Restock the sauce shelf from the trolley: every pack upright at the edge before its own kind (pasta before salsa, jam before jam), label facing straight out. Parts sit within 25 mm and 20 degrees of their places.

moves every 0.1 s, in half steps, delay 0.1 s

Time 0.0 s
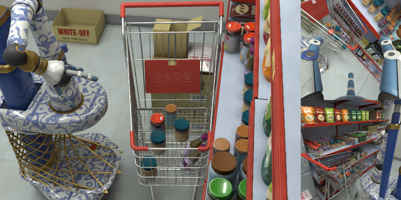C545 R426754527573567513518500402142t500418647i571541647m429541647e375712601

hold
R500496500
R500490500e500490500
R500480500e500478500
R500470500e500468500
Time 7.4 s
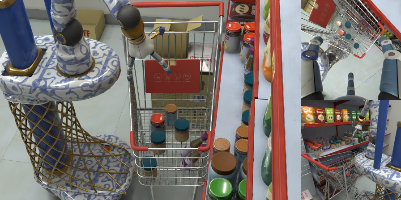C545 R488752545515597519502519402142t500418647i571541647m429541647e421655580

R551620646474492510500
R532602642480488500500
R513582626489488496500
R503560600496492495500
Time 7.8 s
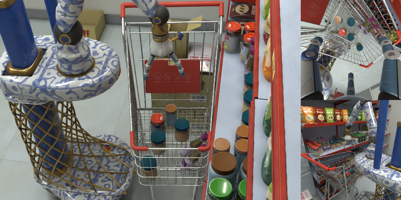C545 R499782579503600500507499400142t500418647i571541647m429541647e442660587

R498536565497494495500
R497516530
hold
R501500502502500499500
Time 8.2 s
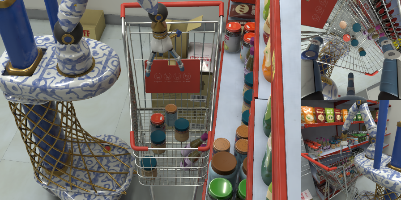C545 R499788590505600497510497401142t500418647i571541647m429541647e445662591

hold
hold
R499510498t500506500i495497500m505497500
R496526502t500512500i490494500m510494500
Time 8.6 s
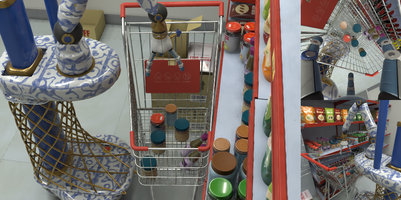C545 R499789591505600498510498401142t500418647i571541647m429541647e445662591

R494548505502500499500t500512500i490494500m510494500
R492566506505500497500t500509500i491495500m509495500
R489580505508500498500t500506500i491495500m509495500
R486590504507498501500t500505500i491495500m509495500
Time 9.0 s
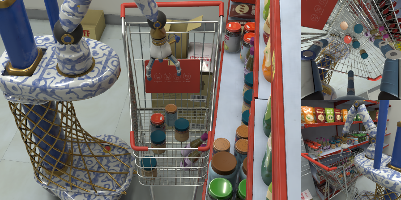C545 R498799591506600500510499401122t500431647i560534647m440534647e452666591

R486596502507498506500t500505500i497498500m503498500
R487598500506500508500t500506500i497498500m503498500
R490596498502500513500t500499500i495497500m505497500
R491596500496500515500t500509501i482490499m518490499
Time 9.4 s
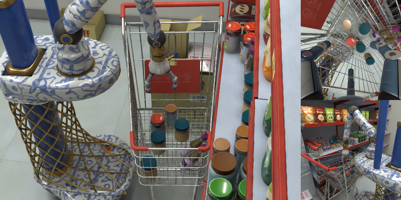C545 R495819592502600505511504401107t500438647i553531647m447530647e469678587

R494596501494500516500t500501500i499500500m501500500
R493596499492500517500t500506500i497498500m503498500
R493588499490500516500t500499499i508505500m492505500e547588529
R494576501491500513500e534578526
